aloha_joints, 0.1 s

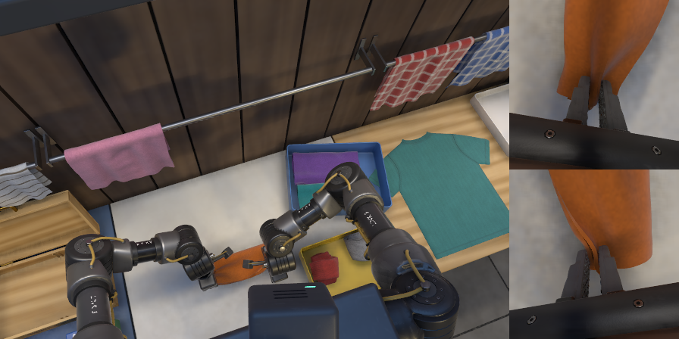R joints 57 13 -117 105 -61 -49 88, 314 -100 27, 16 4 -99, 99 0 16, 13. L joints 59 15 -112 99 -60 -34 80, 341 97 33, 0 -5 -100, -100 -1 0, 13. Torso joints 882. Camera 109 27 1284, 39 -13 -91, -31 -95 0
[1.029, 0.265, -1.950, 1.726, -1.055, -0.586, 1.399, 0.12, 0.993, 0.225, -2.050, 1.835, -1.062, -0.855, 1.543, 0.12, 0.882]

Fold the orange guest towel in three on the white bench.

[1.028, 0.265, -1.950, 1.724, -1.054, -0.583, 1.396, 0.06, 1.001, 0.224, -2.043, 1.824, -1.070, -0.829, 1.538, 0.06, 0.882]
